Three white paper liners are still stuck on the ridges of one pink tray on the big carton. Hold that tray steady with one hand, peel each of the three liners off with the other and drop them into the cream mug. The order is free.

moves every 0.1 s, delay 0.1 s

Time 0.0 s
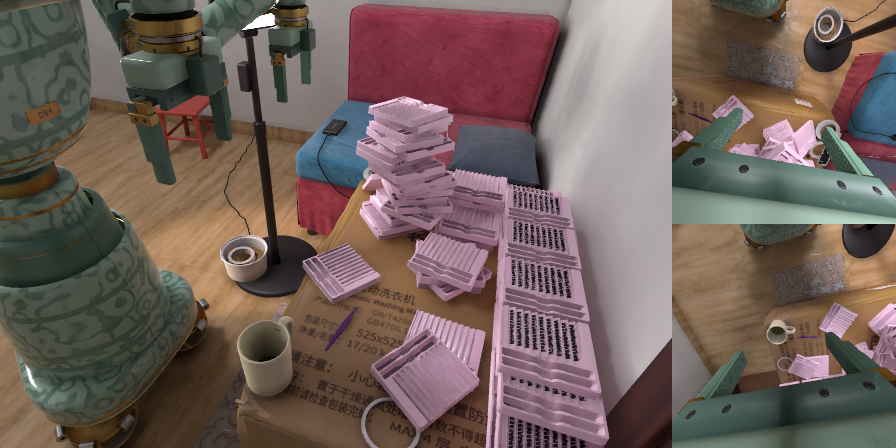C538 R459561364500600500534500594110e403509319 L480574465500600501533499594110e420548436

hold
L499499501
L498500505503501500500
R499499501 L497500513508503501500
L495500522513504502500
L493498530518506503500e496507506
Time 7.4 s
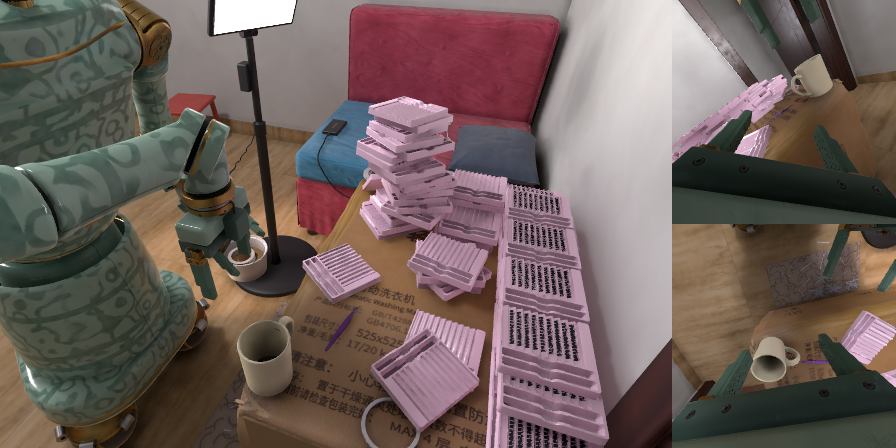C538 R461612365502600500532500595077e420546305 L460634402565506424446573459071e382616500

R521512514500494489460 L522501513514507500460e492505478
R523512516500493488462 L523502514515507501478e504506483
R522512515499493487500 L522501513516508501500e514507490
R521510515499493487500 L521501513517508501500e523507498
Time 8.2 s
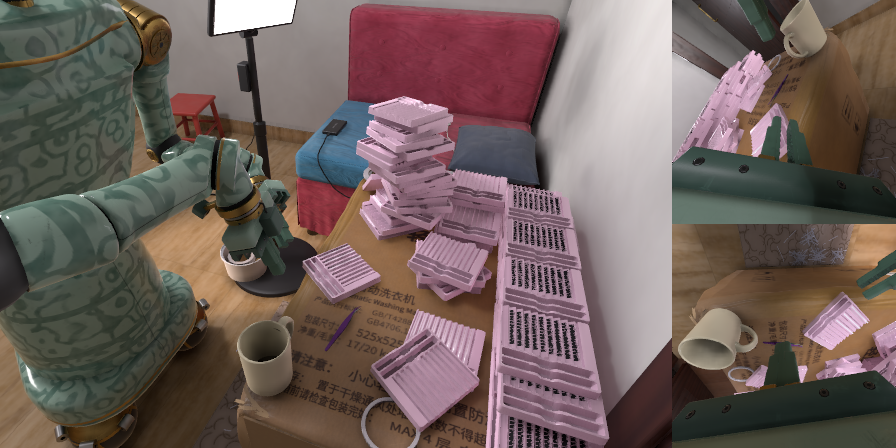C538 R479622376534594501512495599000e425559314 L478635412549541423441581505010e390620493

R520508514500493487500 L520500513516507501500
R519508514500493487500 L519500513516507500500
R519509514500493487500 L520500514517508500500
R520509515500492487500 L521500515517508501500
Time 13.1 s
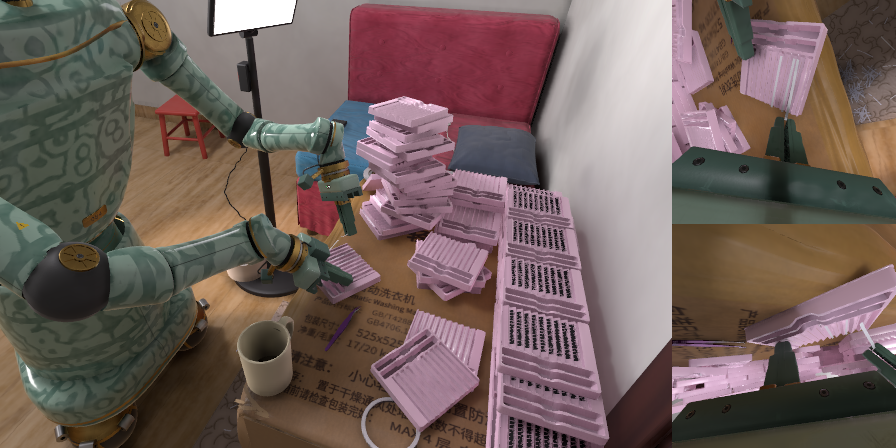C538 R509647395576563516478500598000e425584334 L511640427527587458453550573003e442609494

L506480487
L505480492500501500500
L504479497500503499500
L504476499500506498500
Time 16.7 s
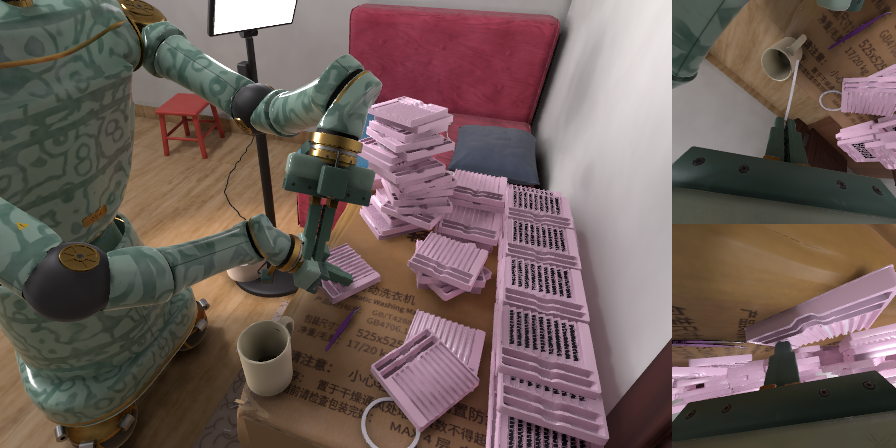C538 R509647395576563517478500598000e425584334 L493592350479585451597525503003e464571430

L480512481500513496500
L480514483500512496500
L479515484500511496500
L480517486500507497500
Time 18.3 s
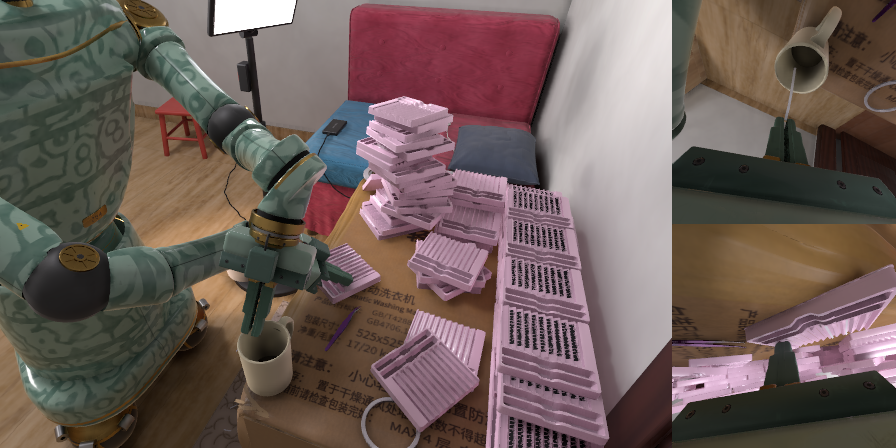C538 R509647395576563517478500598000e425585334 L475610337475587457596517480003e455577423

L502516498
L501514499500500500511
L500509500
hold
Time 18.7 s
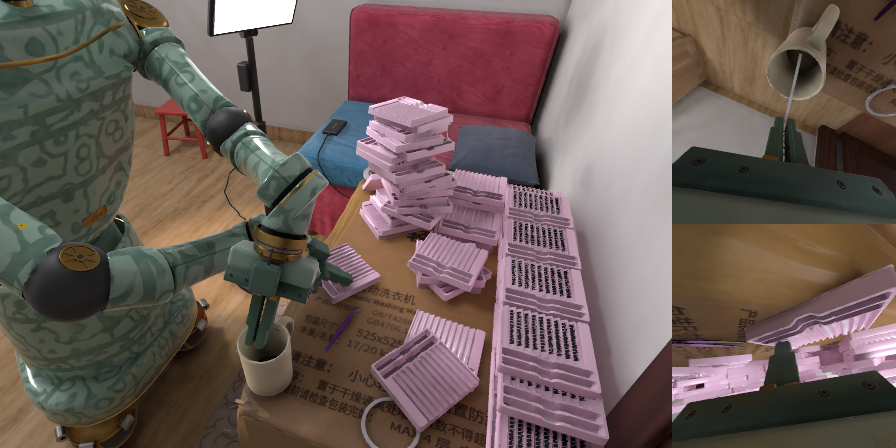C538 R509647395576563517478500598000e425585334 L476617336475587457596517479014e454578422

hold
hold
hold
hold
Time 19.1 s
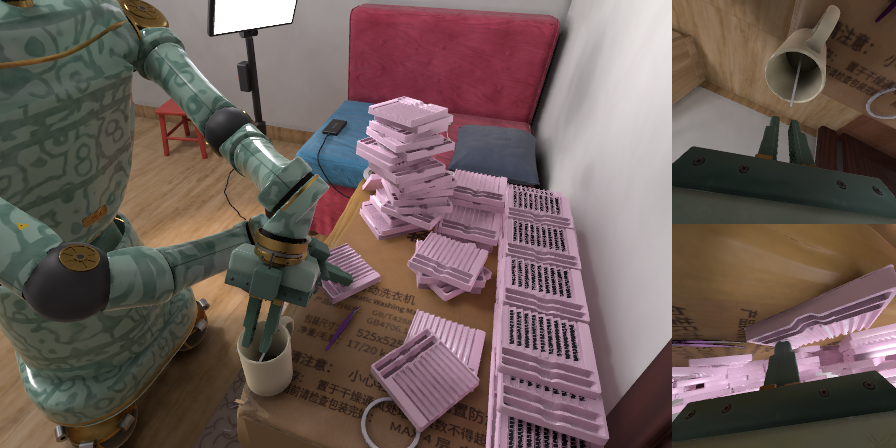C538 R509647395576563517478500598000e425585334 L476617336475587457596517479014e454578422

hold
hold
hold
hold
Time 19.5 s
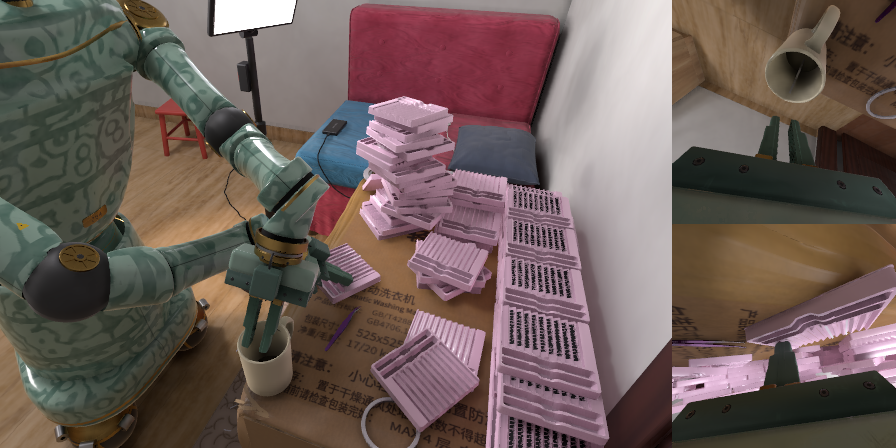C538 R509647395576563517478500598000e425585334 L476617336475587457596517479014e454578422

hold
hold
hold
hold
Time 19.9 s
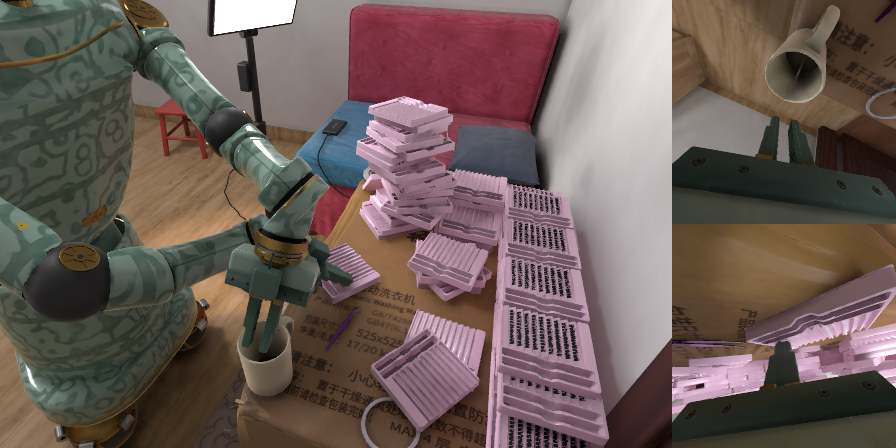C538 R509647395576563517478500598000e425585334 L476617336475587457596517479014e454578422

hold
hold
hold
hold
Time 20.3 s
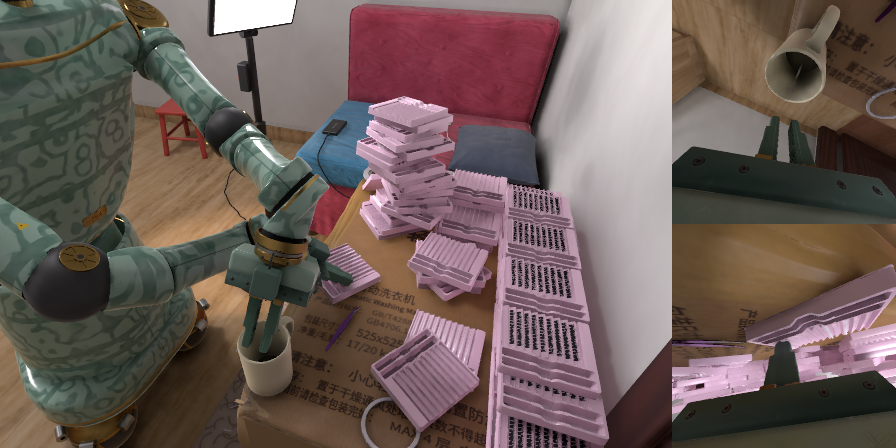C538 R509647395576563517478500598000e425585334 L476617336475587457596517479014e454578422

hold
L513497508500496501497
L526494517499491503496
L536493527499484506500
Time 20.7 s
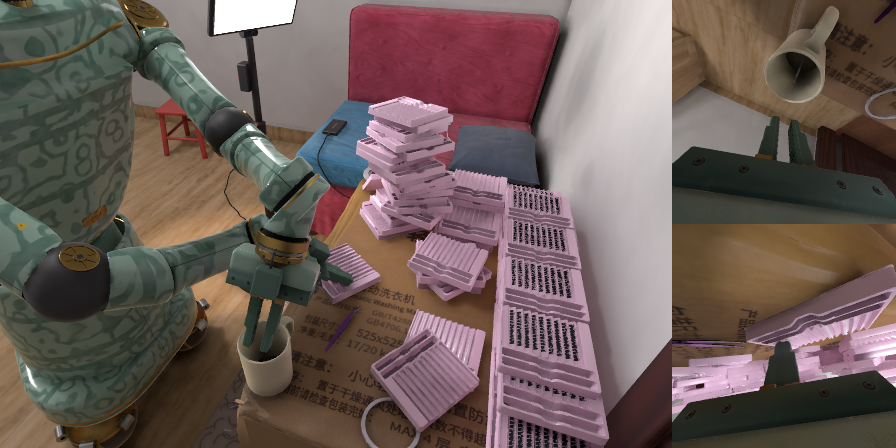C538 R509647395576563517478500598000e425585334 L479617338476586456597518483014e456578425

L539494533500477508500
L538496538500472510500
L534497540499470511500
L530499541499470511500
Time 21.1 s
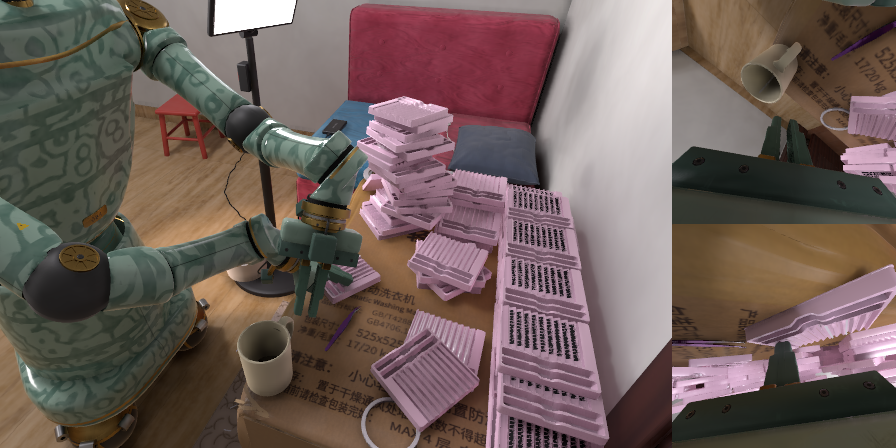C538 R509647395576563517478500598000e425585334 L494614350482584449595528512010e461582435

L526501541500470510500
L523504542500470510500
L520506542500470511500
L518508542499469511500
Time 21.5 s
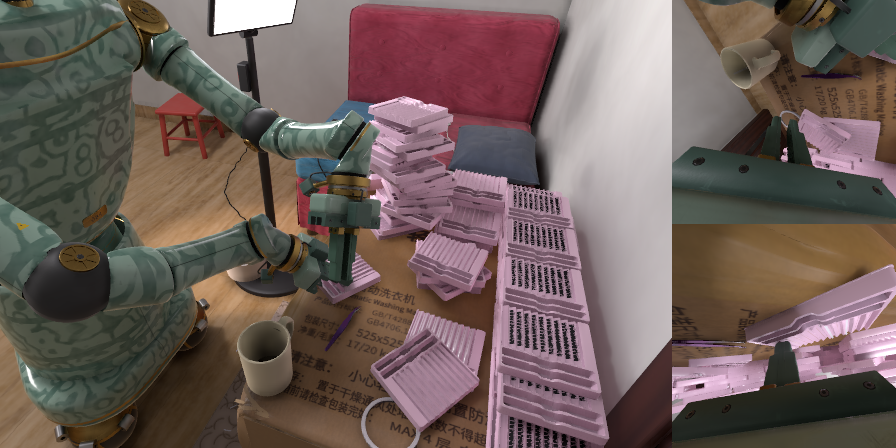C538 R509647395576563517478500598000e425585334 L506615368494582443575541551010e463590451

L516509542499469511500
L514512544500470511500
L512514544500470511500
L509517545500470511500
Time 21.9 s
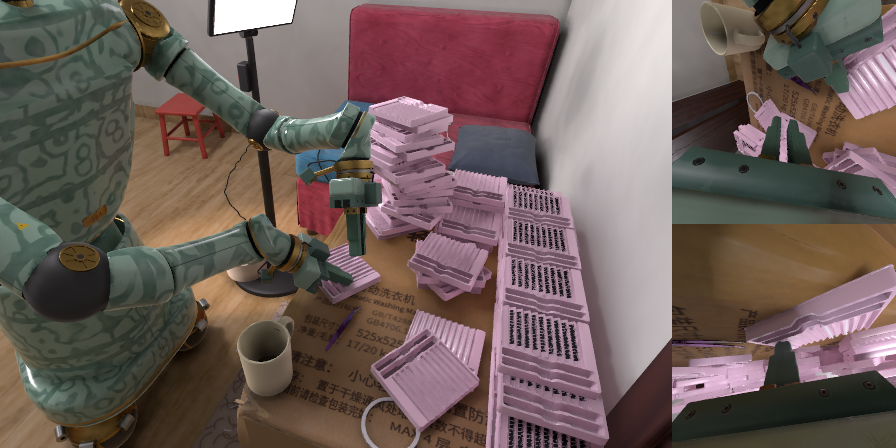C538 R509647395576563517478500598000e425585334 L513619386508582443537551577010e461596467

L507520545499470511500
L505524546500470510500e481515528
L503528546500470510500e478515525
L500532545500471510500
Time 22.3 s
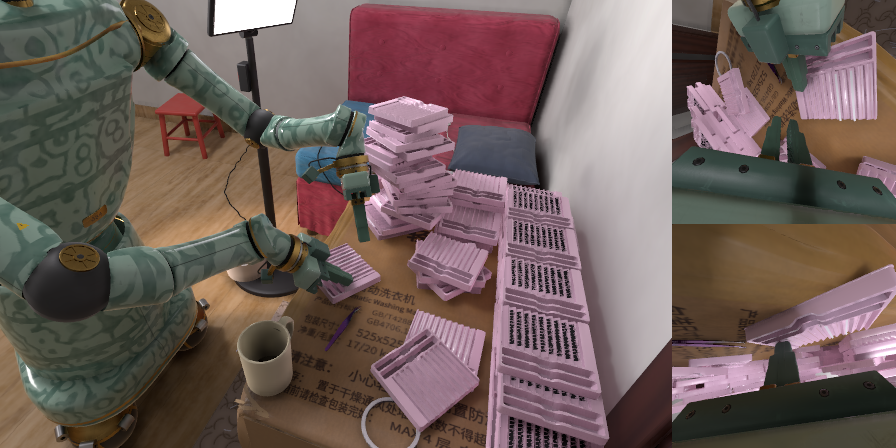C538 R509647395576563517478500598000e425585334 L517627406520583448492554584010e455602481

L497535542500474509500
L496534534500483506500
L495530525500492503500
L497522511
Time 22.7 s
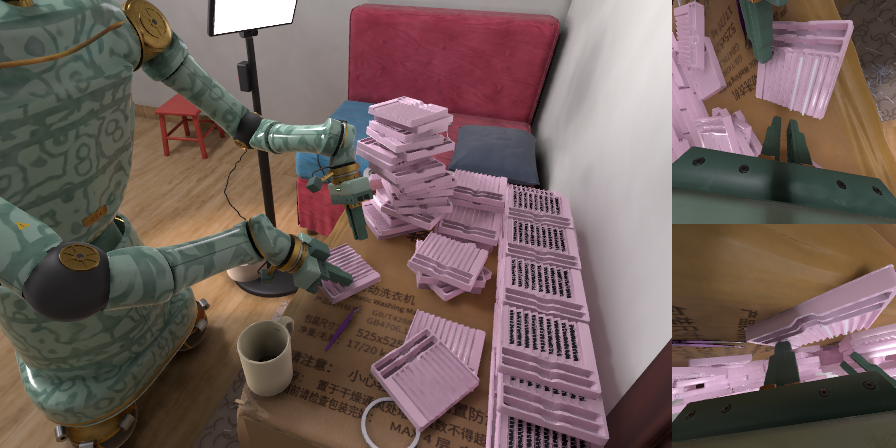C538 R509647395576563517478500598000e425584334 L517641423526586457456551574010e446608490

L500514500
L501508495
L501506495
hold
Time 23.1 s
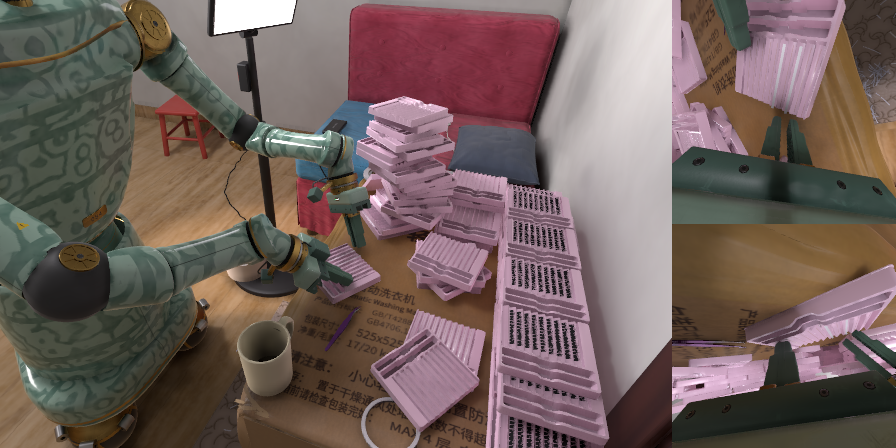C538 R509647395576563517478500598000e425584334 L516648425527586457454550573010e443609491

hold
hold
L500501500
L499502499
L499502498
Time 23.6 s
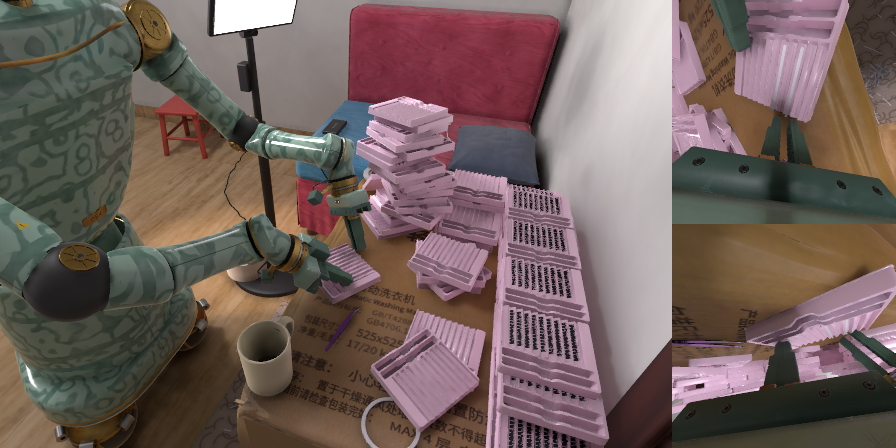C538 R509647395576563517478500598000e425584334 L516649425527586457454550573010e443609490

L499501498
L499500499
L498500499
hold
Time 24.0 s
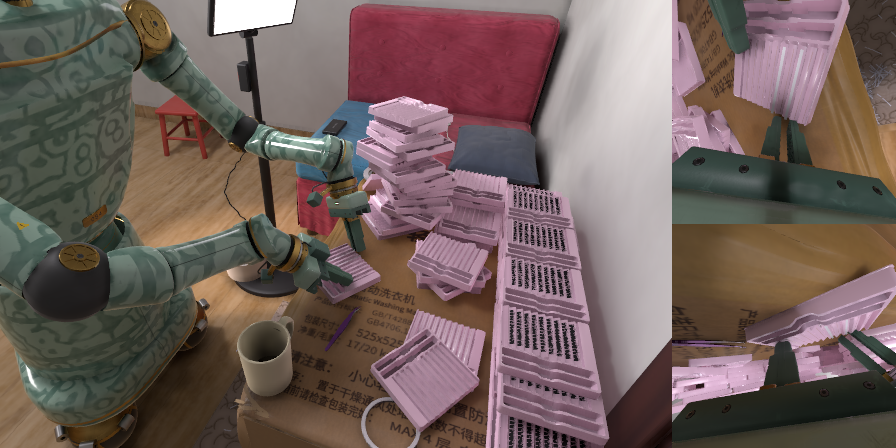C538 R509647395576563517478500598000e425584334 L516650424527586457454550573010e443610489

hold
L499499500500500500497
hold
L500500500500500500497
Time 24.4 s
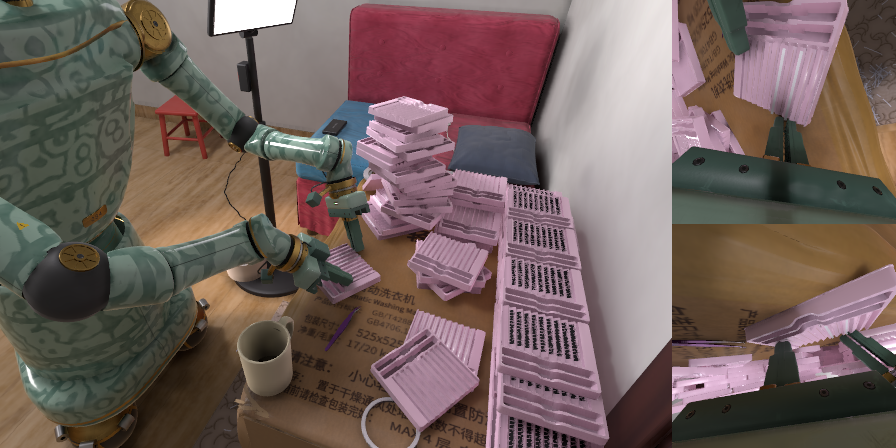C538 R509647395576563517478500598000e425584334 L515649424527586457454550573005e443610490

hold
hold
hold
L500500500
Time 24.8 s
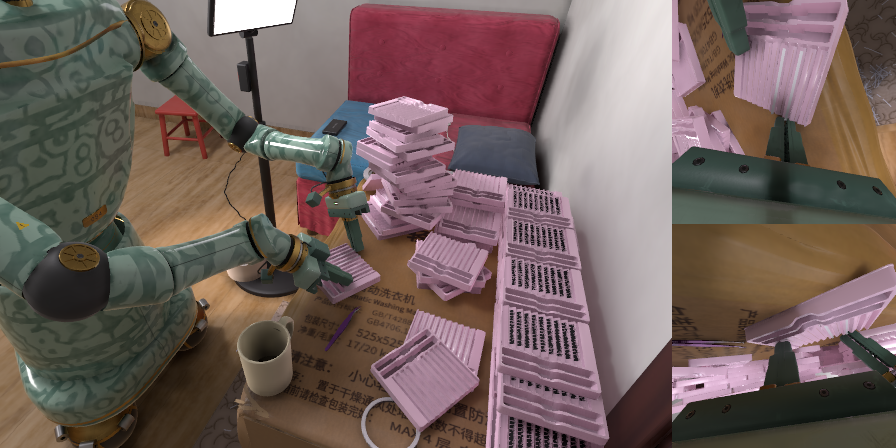C538 R509647395576563517478500598000e425584334 L515650424527586457454550573003e443610490

L500500500500500500508
L500501500
hold
hold
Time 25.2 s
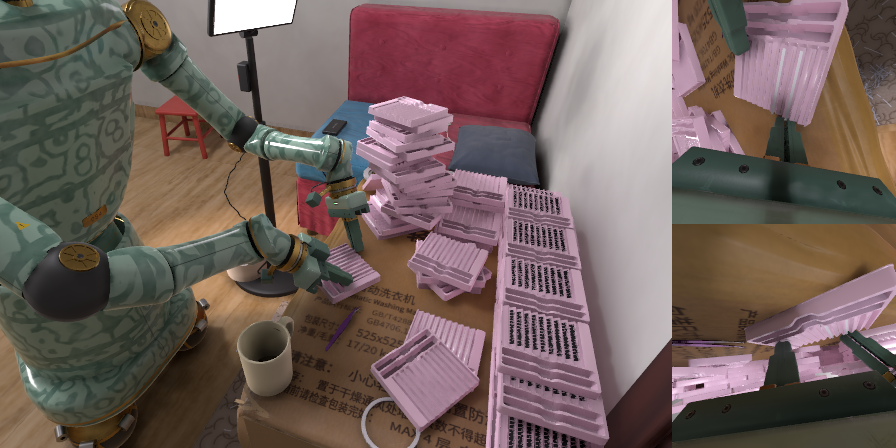C538 R509647395576563517478500598000e425584334 L515650424527586457454551573003e443610490

L500501500500500500508
hold
hold
L499498501
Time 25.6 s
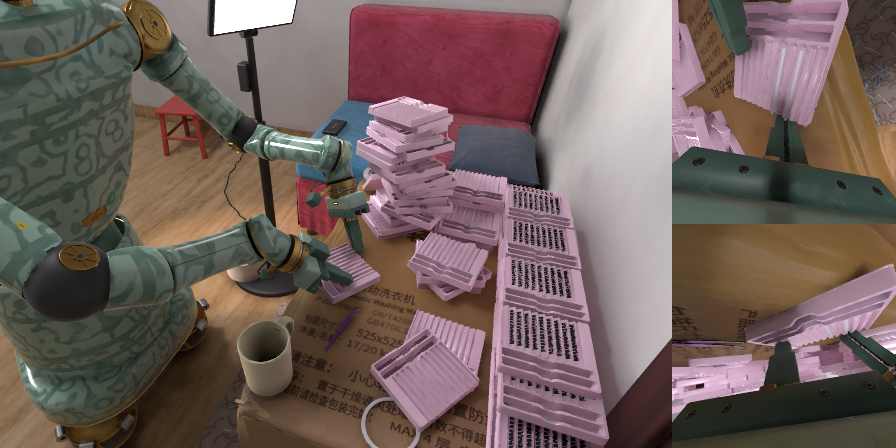C538 R509647395576563517478500598000e425584334 L515650424527586457454551573003e442610490

L498496502
L496493503
L495490503
L496485501
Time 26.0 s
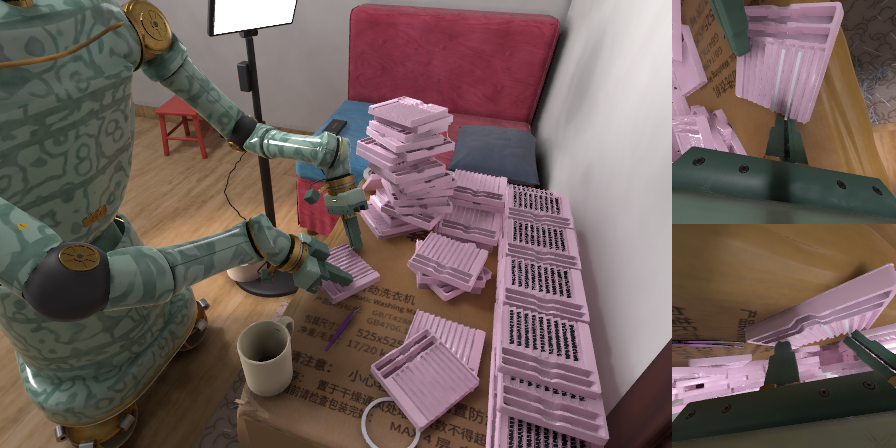C538 R509647395576563517478500598000e425584334 L514648425527586457454551573003e442610491

L497481498
L498478496
L499478495
L500479494
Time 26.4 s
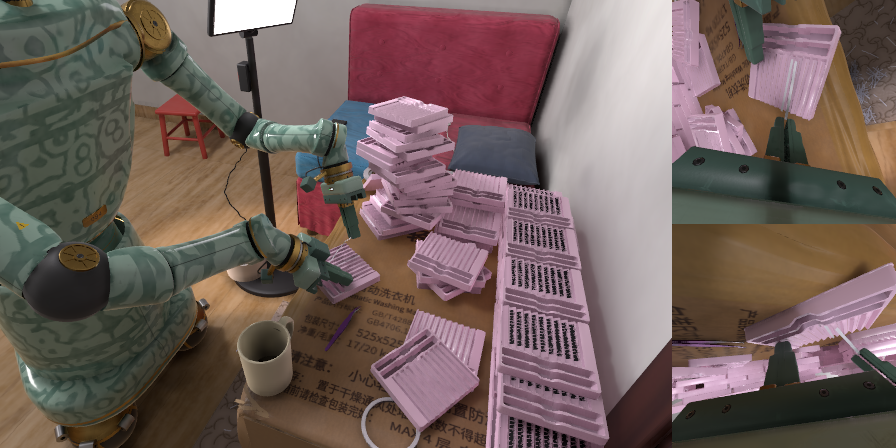C538 R509647395576563517478500598000e425584334 L513638424527586457454551573003e444608492

L501480494
L502480496500501500500
L503479499500503500500
L503475499500507498500
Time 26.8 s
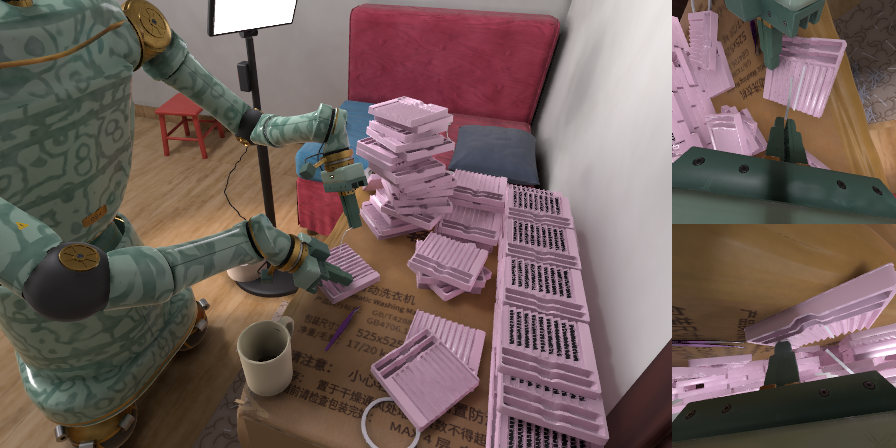C538 R509647395576563517478500598000e425584334 L513630422527586457455551574003e447606492

L504472498500510497500e512491499
L504470496500512496500
L504470493500513496500
L503471491500514495500
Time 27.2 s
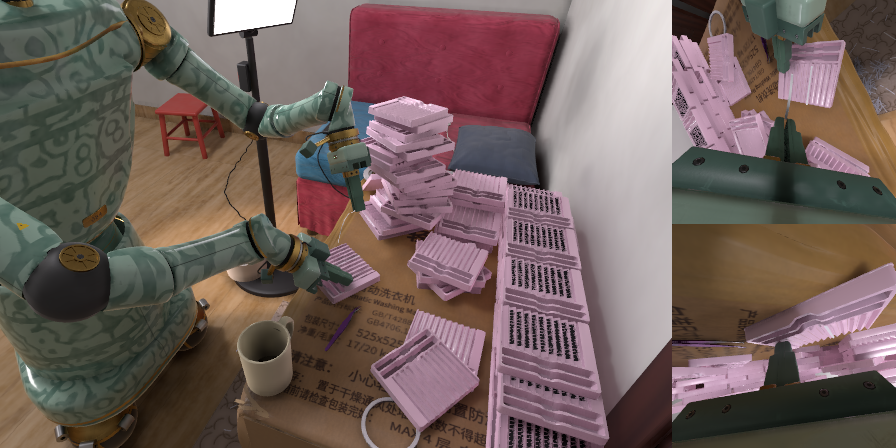C538 R509647395576563517478500598000e425585334 L515618421524585453469553579003e453602492

L503472489500514495500
L503472486500514495500
L503473483500515495500
L502476481501516495500
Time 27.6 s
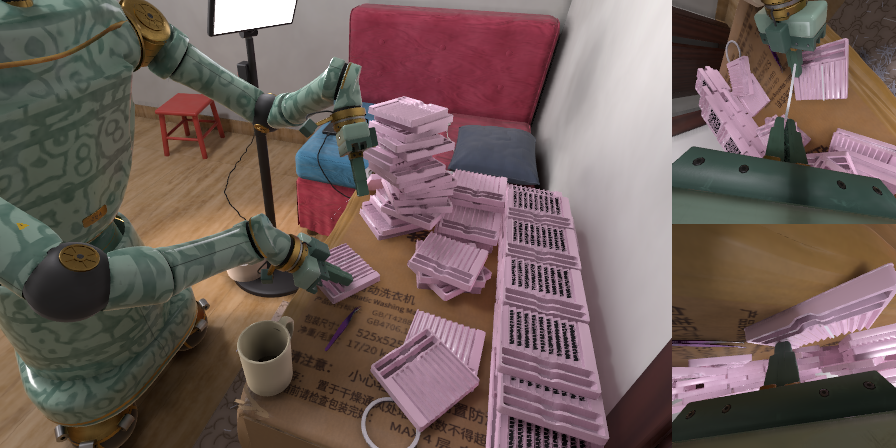C538 R509647395576563517478500598000e425585334 L516606415520583449491554584003e459595489

L502477480500516495500
L501479478500516494500e512489479
L500480476500516494500e511490478
L498482474500516494500e511489477
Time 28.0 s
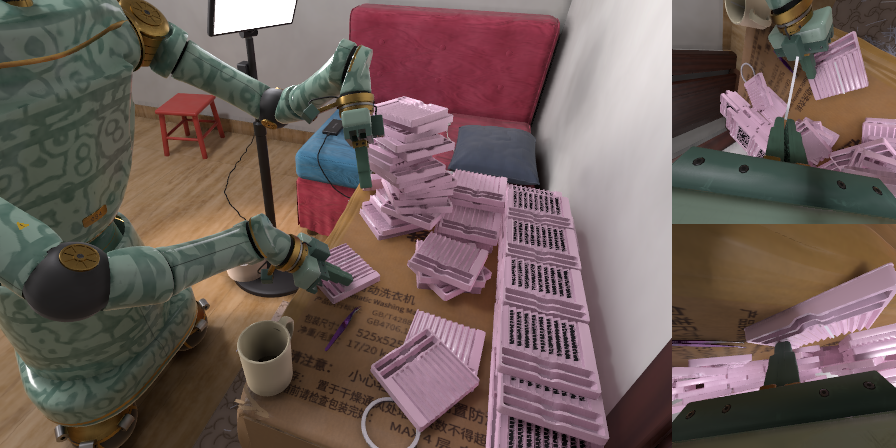C538 R509647395576563517478500598000e425584334 L516597406514582445516553583003e465590482

L498484474500517494500e510489477
L497486473500517494500
L496489473500517494500
L495490472500516494500
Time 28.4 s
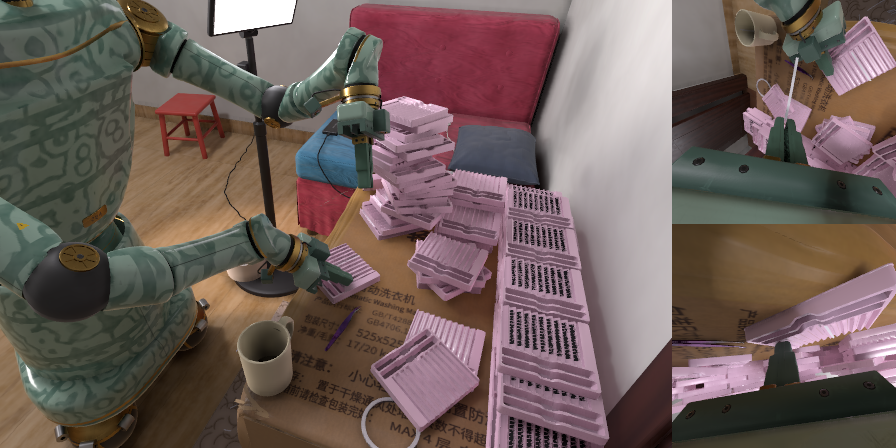C538 R509647395576563517478500598000e425585334 L515590395506582443540550576003e469585472

L494491472500516494500
L493493472500517494500
L492495472500517494500
L491496472500517494500
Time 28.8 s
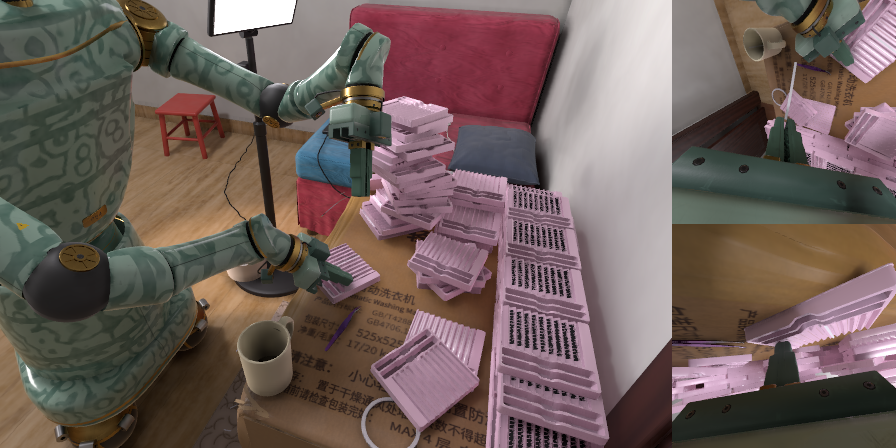C538 R509647395576563517478500598000e425585334 L512587383499581442562546563003e471580462

L490497472500516494500
L490498472500516494500e497493473
L489500472500517494500
L487501473500517494500
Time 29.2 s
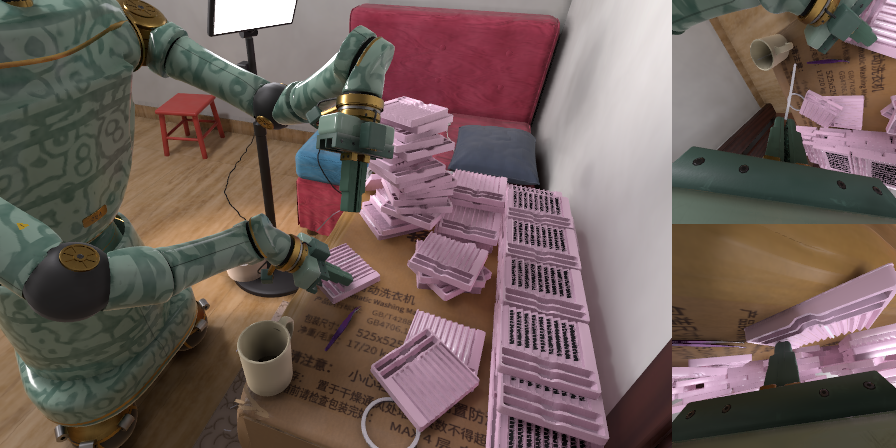C538 R509647395576563517478500598000e425585334 L507586369490582443582539542003e470575448

L486502474501516494500
L486503474500515494500
L485504474500515494500
L484506475500515495500
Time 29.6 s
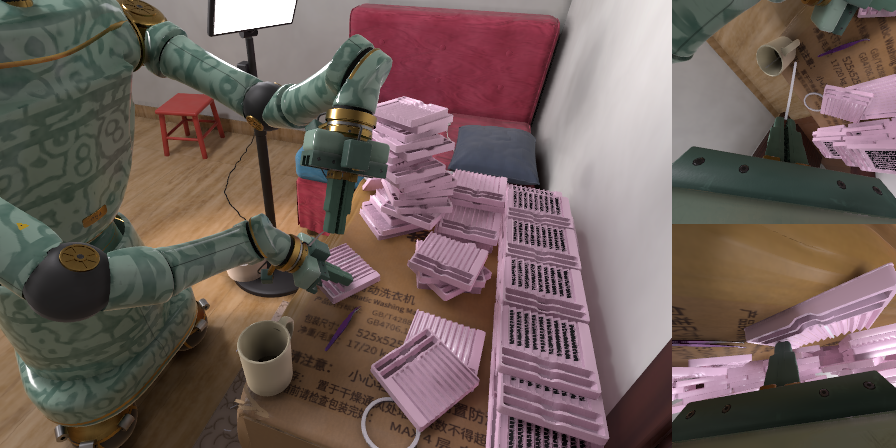C538 R509647395576563517478500598000e425585334 L501587359485583446592532524003e469573440

L483507476500515495500
L482508477500515495500
L482510478500514495500
L481511480500513495500
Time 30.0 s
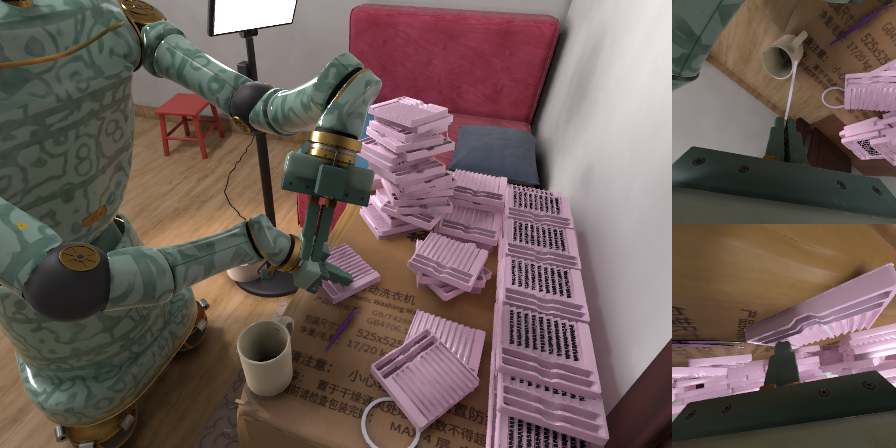C538 R509647395576563517478500598000e425585334 L493590349479585451597525502003e465570431

L480512481500512495500
L480513482500512495500
L480515483500511496500
L480517486500507498500e492505492
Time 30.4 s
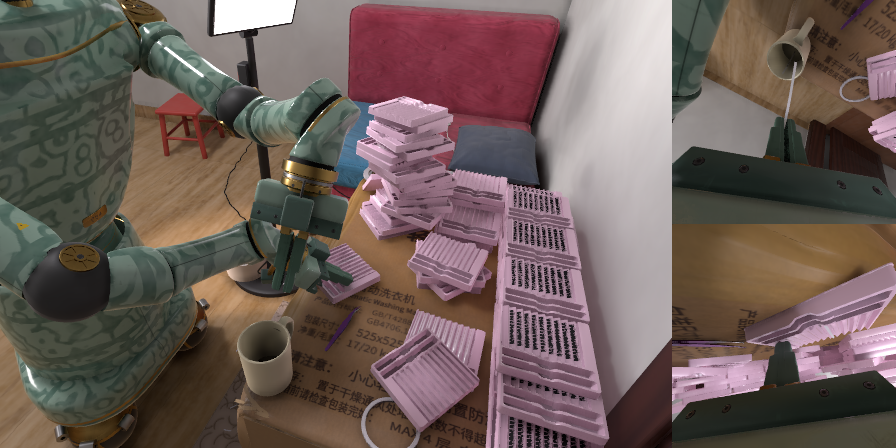C538 R509647395576563517478500598000e425585334 L484597340476586456597518482003e459569423

L481519488500503499500e494508497
R499504499500500501500 L484520490e494511499
L488520493
L493517497
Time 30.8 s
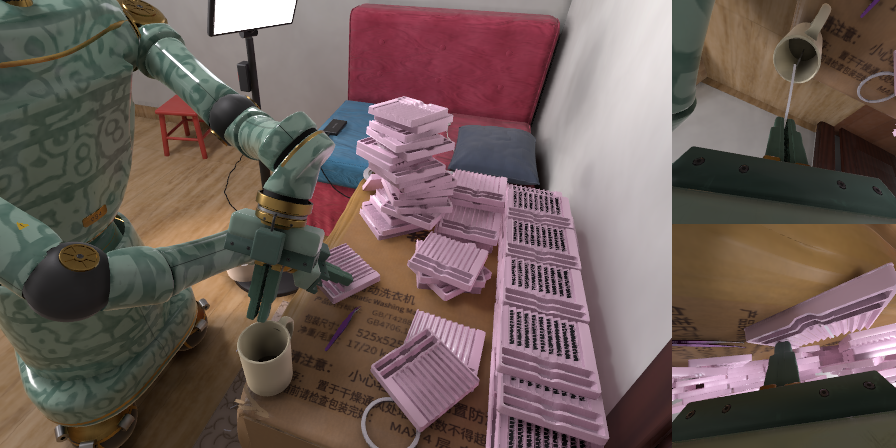C538 R509647395576563517478500598000e425584334 L477604336476587456596517480003e457572422

L496512499
L499507500
hold
hold
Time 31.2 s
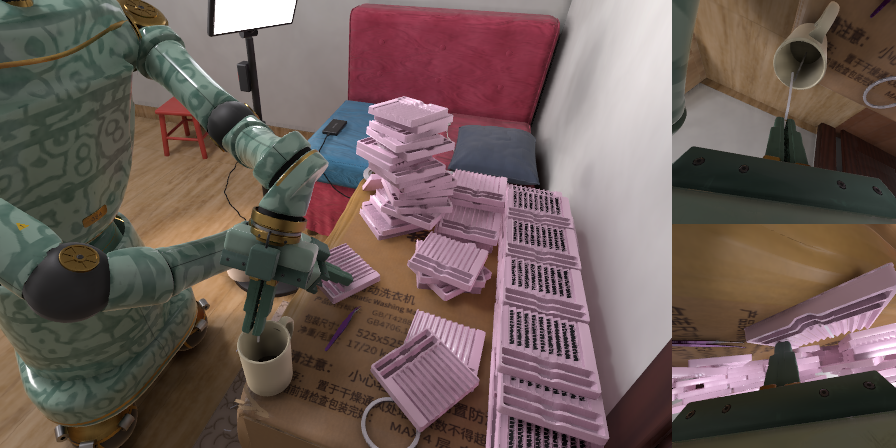C538 R509647395576563517478500598000e425585334 L476609336476587456596517480003e456575422

hold
L500509500
L500517501500501500500
L500520501
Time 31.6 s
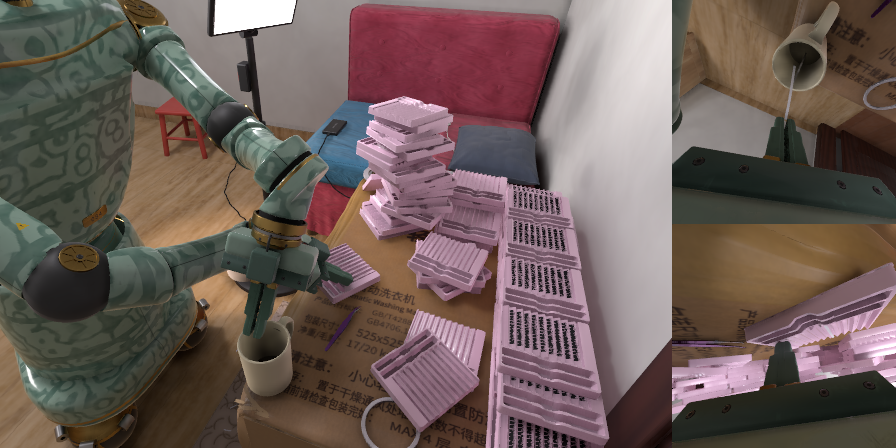C538 R509647395576563517478500598000e425585334 L476612336476587456596517479003e455576422

L500516500500500500511
L500510500
hold
hold
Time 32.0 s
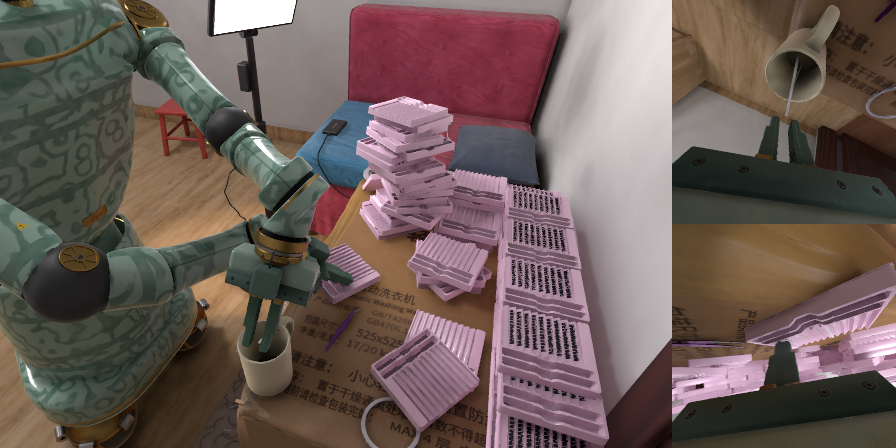C538 R509647395576563517478500598000e425585334 L476617336475587457596517479014e454578422

hold
hold
hold
hold
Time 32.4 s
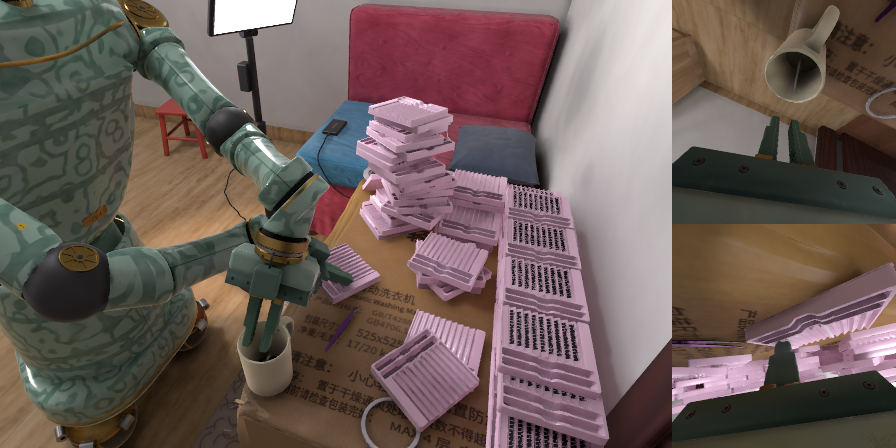C538 R509647395576563517478500598000e425585334 L476617336475587457596517479014e454578422

hold
hold
hold
hold
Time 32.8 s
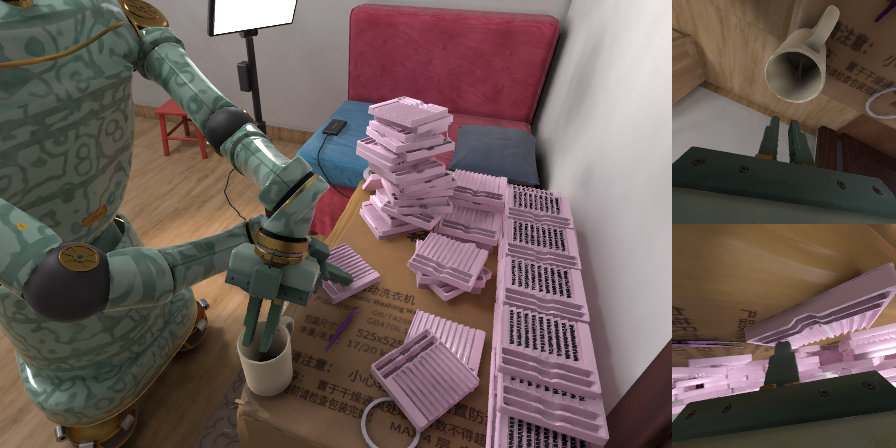C538 R509647395576563517478500598000e425585334 L476617336475587457596517479014e454578422

hold
hold
hold
hold
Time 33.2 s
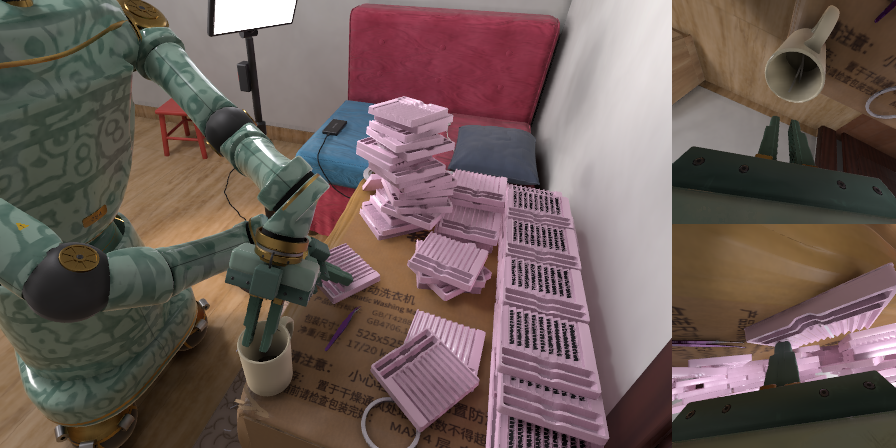C538 R509647395576563517478500598000e425585334 L476617336475587457596517479014e454578422

hold
hold
hold
hold
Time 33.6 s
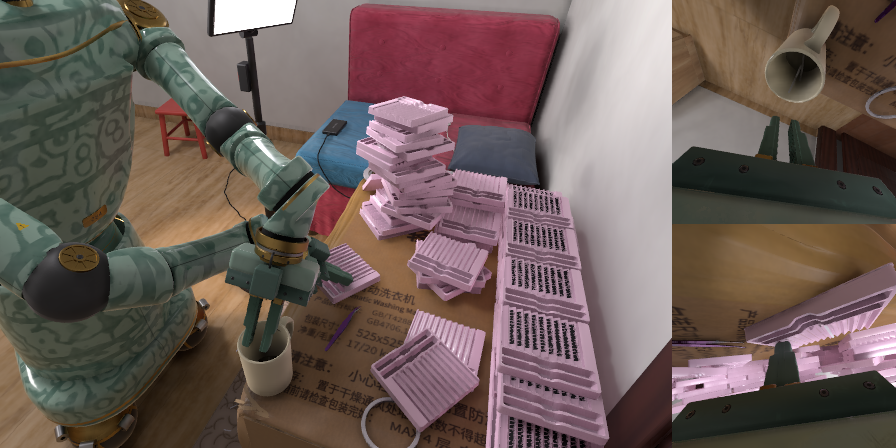C538 R509647395576563517478500598000e425585334 L476617336475587457596517479014e454578422

hold
L513497507500496502497
L527494516500491503496
L537493525500483506500
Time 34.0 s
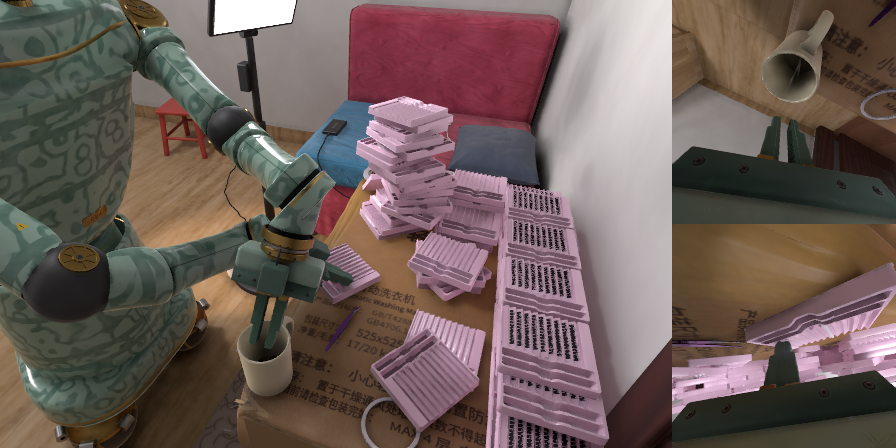C538 R509647395576563517478500598000e425585334 L480616338476586456597519483010e455578423

L540493530500476508500
L539495535500471510500
L535498537499470510500
L530500538499470510500
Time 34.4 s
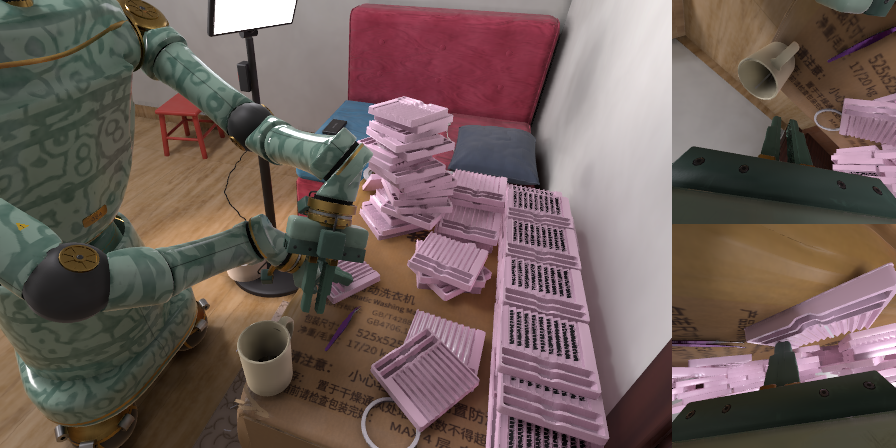C538 R509647395576563517478500598000e425585334 L496614351483584448593530519010e461580434

L527502539500470510500
L524504540500470511500
L521505540499470511500
L519507540499470510500
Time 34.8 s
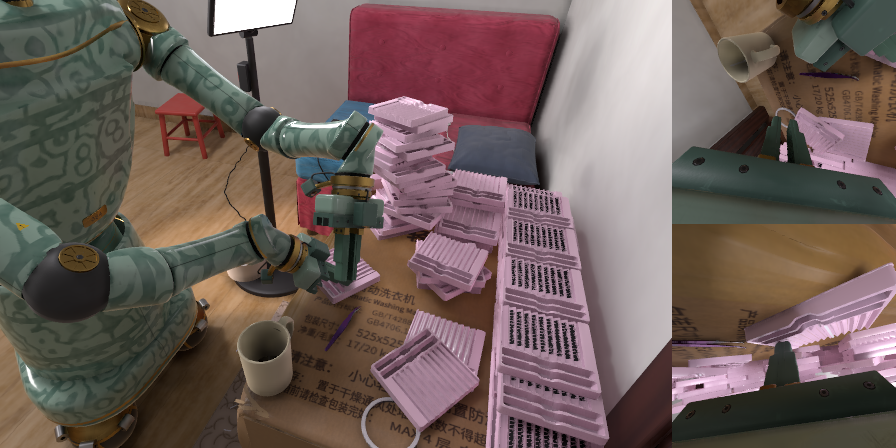C538 R509647395576563517478500598000e425585334 L508615368496582443571543556010e464588449

L517509541500470510500
L514512542500470511500
L513514542499469511500
L510517542499469510500
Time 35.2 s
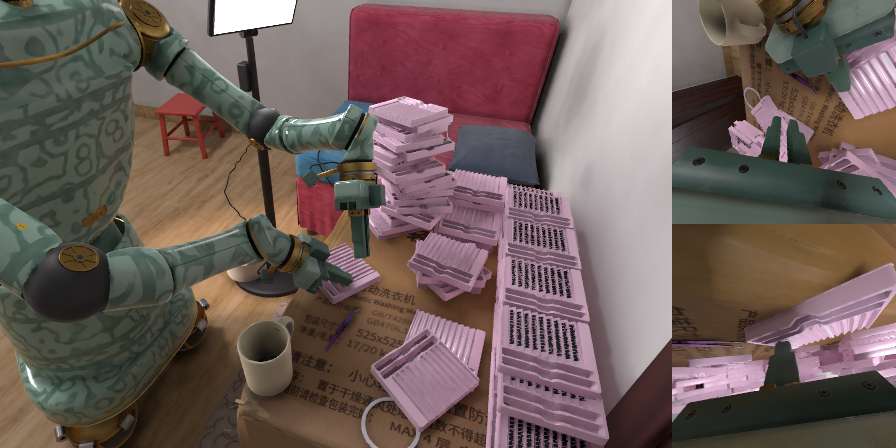C538 R509647395576563517478500598000e425585334 L516620388511582444526552581010e461596468

L508519543500470510500
L506523545500470511500
L504528545500470511500
L501533544500471510500
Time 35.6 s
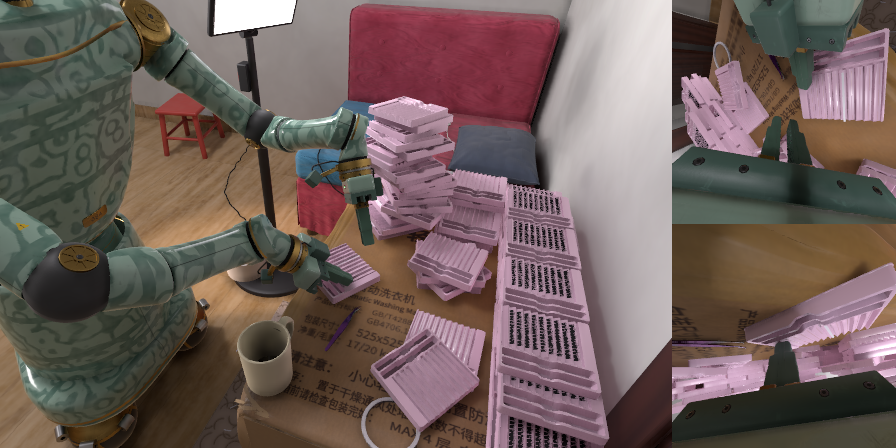C538 R509647395576563517478500598000e425585334 L519630407522584451480553582010e455602480

L499535541500474509500
L496533534500482506500
L495529525500491503500
L498522511
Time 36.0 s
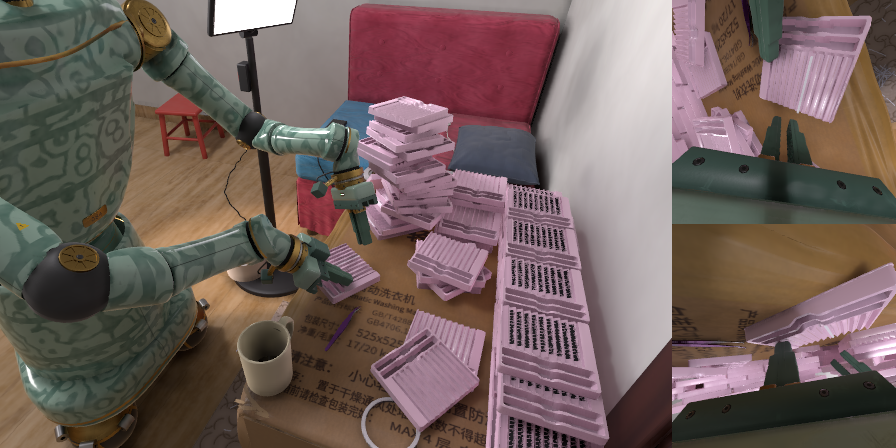C538 R509647395576563517478500598000e425585334 L518642421527587458454550573010e449606487

L501514499
L501509494
L501505496
L500503498
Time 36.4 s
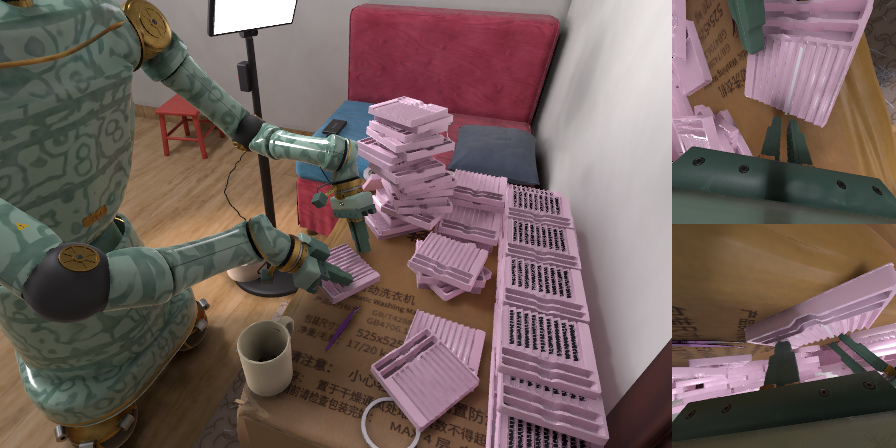C538 R509647395576563517478500598000e425585334 L518648421527587458453550573010e446608487

hold
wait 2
L499501499
L499502498
L499501498
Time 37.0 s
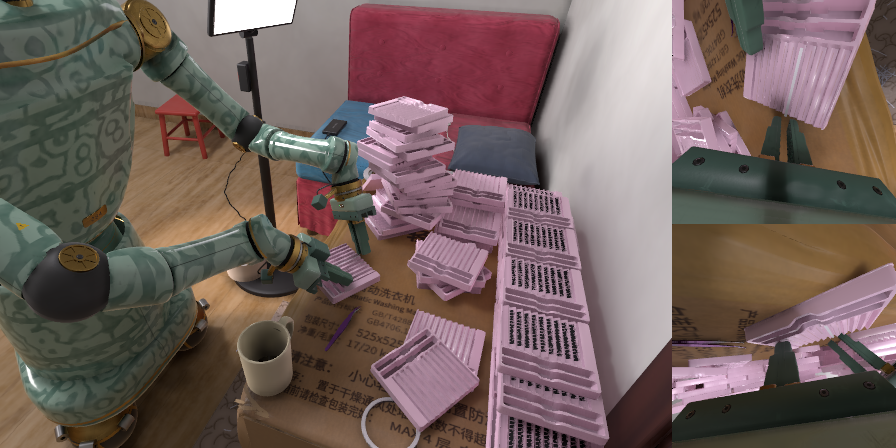C538 R509647395576563517478500598000e425585334 L518649421527587458453550573010e446608487

L499500499
L498500499
L498500499
hold
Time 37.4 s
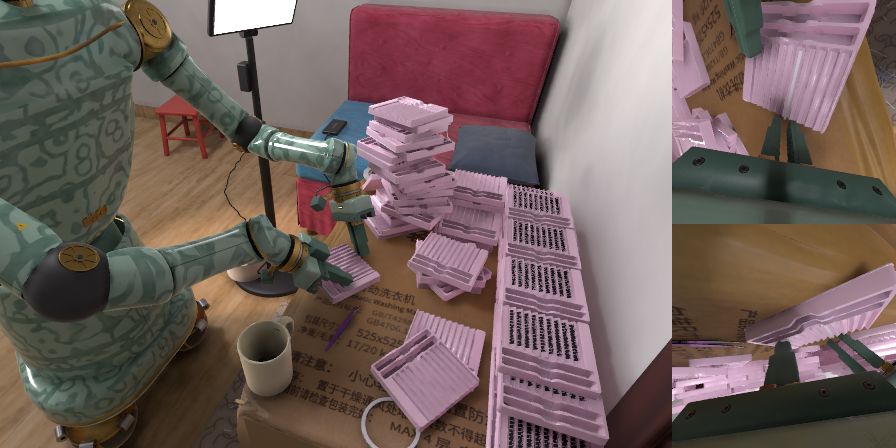C538 R509647395576563517478500598000e425585334 L518649420527587458453550573010e446608487

L499500499500500500500
L499500499500500500497
hold
L499500499500500500497
